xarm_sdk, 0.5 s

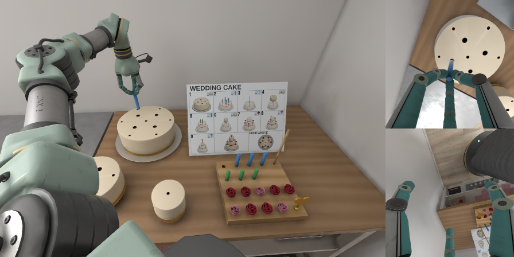R 386 -350 358, 0 0 -100, 0 100 0, 142, tips 0 -82 147, 71 41 147, -71 41 147. L 434 701 234, 7 7 -100, 26 -96 -4, 8, tips 0 11 146, 11 -6 146, -11 -6 146. Base. Head 42 40. Camera 88 58 606, 57 51 -64, 67 -74 0
right.set_servo_cartesian([385.7, -350.4, 358.1, 180.0, 0.0, 179.9])
right.set_gripper_position(850)
right.move_thumb(0.0, -81.8, 146.7)
right.move_index(70.7, 40.8, 146.7)
right.move_middle(-70.7, 40.8, 146.7)
left.set_servo_cartesian([434.2, 700.7, 233.7, -177.4, -5.1, 14.8])
left.set_gripper_position(48)
left.move_thumb(0.0, 10.9, 146.1)
left.move_index(10.8, -6.3, 146.2)
left.move_middle(-11.0, -6.2, 146.1)
base.move(0.0, 0.0, 0.0)
head.move(41.9, 39.9)

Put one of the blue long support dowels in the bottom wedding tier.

right.set_servo_cartesian([385.5, -350.5, 358.1, 179.9, 0.0, 179.9])
left.set_servo_cartesian([434.0, 710.2, 223.0, -176.9, -5.3, 15.0])
left.set_gripper_position(0)
left.move_thumb(0.0, -1.1, 139.8)
left.move_index(-5.0, 3.1, 136.0)
left.move_middle(5.2, 3.2, 135.9)
head.move(41.8, 40.0)
